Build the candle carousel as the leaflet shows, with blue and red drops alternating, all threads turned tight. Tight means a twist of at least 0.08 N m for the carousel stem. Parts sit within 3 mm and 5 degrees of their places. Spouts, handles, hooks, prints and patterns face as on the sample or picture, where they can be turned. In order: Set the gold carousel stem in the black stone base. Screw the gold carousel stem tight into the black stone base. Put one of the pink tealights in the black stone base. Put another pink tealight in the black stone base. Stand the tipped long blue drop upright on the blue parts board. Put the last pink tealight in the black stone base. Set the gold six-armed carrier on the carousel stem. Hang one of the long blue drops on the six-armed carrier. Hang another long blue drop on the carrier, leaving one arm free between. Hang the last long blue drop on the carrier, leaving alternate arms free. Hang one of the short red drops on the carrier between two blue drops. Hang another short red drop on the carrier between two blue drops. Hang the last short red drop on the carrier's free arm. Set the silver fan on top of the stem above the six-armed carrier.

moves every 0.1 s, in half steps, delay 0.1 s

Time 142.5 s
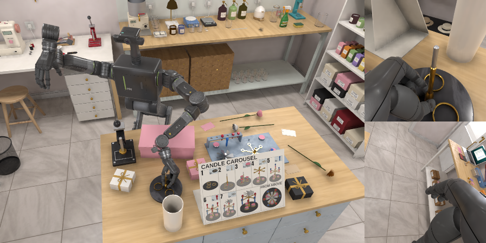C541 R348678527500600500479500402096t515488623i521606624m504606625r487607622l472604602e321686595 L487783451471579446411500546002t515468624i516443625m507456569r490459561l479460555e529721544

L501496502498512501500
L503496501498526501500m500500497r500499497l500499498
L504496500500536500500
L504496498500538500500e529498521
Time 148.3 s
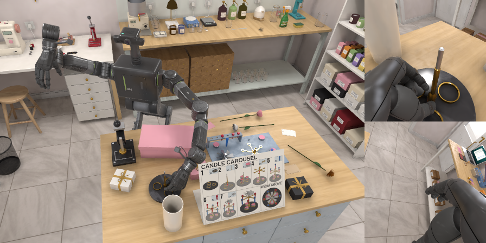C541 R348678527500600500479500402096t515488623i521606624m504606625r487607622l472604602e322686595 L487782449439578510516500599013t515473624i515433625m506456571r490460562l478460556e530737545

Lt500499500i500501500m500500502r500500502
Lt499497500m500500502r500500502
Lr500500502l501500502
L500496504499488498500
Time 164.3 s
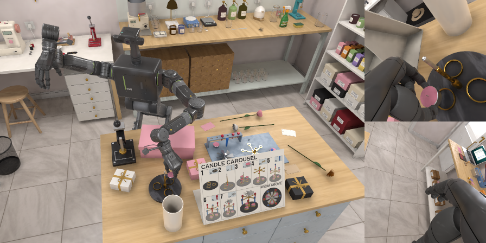C541 R348678527500600500479500402096t515488623i521606624m504606625r487607622l472604602e321686595 L491775459500600501432499574020t515479624i515432626m506455564r490458558l478458552e525729541

L495526498
hold
hold
hold
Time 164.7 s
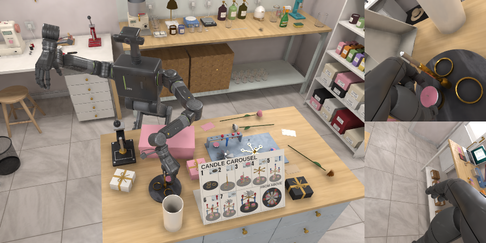C541 R348678527500600500479500402096t515488623i521606624m504606625r487607622l472604602e321686596 L490780458500600500432500573020t515479624i515432626m506455564r490458558l478458552e522732540

hold
hold
L502498504
L505498504
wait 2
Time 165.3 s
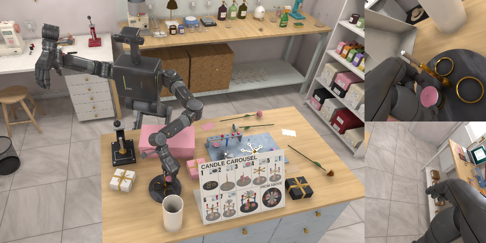C541 R348678527500600500479500402096t515488623i521606624m504606625r487607622l472604602e321686596 L490780459500600500432500573020t515479624i515432626m506455564r490458558l478458552e522732540

hold
L499498503
L502500504497498499500
L502506504
L501510502
L499510503
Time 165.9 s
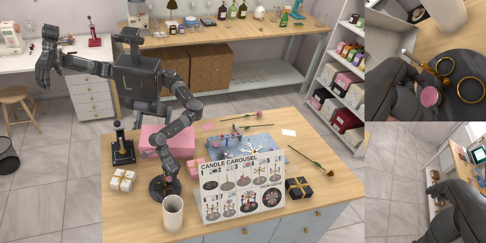C541 R348678527500600500479500402096t515488623i521606624m504606625r487607622l472604602e321686596 L491781459500600499431501573020t515479624i515432626m506455564r490458558l478458552e523732540

L499510503
L501506502
hold
hold
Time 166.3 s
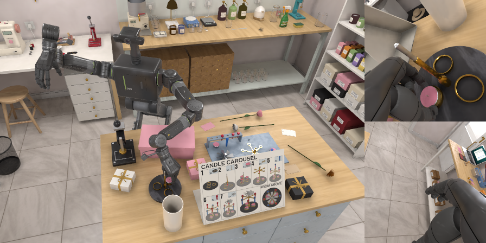C541 R348678527500600500479500402096t515488623i521606624m504606625r487607622l472604602e321686596 L491783459500600499431501573020t515479624i515432626m506455564r490458558l478458552e523733540

Lt500496499i500504499
L499500503500498500500t500499500i500500501
Lt500501500i500499500
Lt500502500i500498500
Lt500502500i500498499
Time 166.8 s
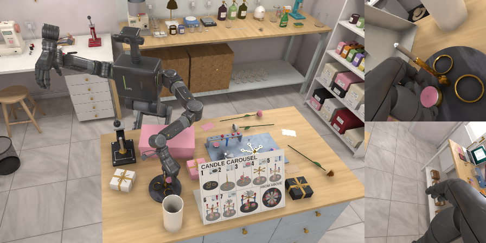C541 R348678527500600500479500402096t515488623i521606624m504606625r487607622l472604602e321686596 L491783459501600498431501572022t515480624i515431626m506455564r490458558l478458552e522733540

L501496502t500503500i500497500
L501484502t500507500i500488500m500501504r500500502l500501502
L501470502t500512500i500481499m500500506
L505452504499504503500t500516500i500481499m500500506r500501506l501502504
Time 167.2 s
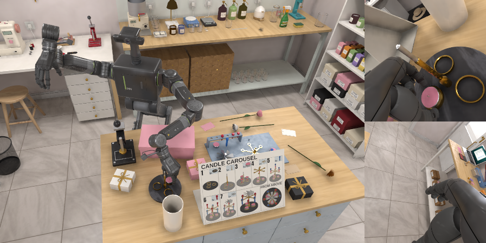C541 R348678527500600500479500402096t515488623i521606624m504606625r487607622l472604602e321686596 L491781459500600499431501572031t515485624i515423626m506456566r490458559l478459553e522733540

L509438509499508503500t500518500i500484500m500500506
L521430518498520505500t500517499i500486500r500501505l500500502e544470524
L533430528497530508500t500514498i500488499r500501503l500500502
L542442532497536511500t500506499m500500501r500500502
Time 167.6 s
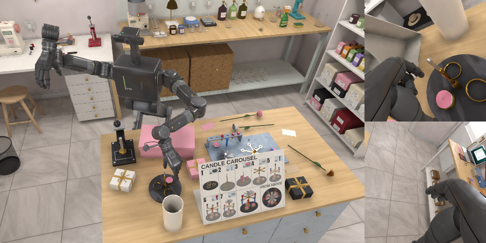C541 R348678527500600500479500402096t515488623i521606624m504606625r487607622l472604602e321686596 L493769461497600498438500579063t515507624i515400625m506456573r490459564l479460556e527729543

L542454532497538511500r500500501l500501503
L544466531498538510500m500500501l500500502
L541472531498538510500
L539478531497536511500
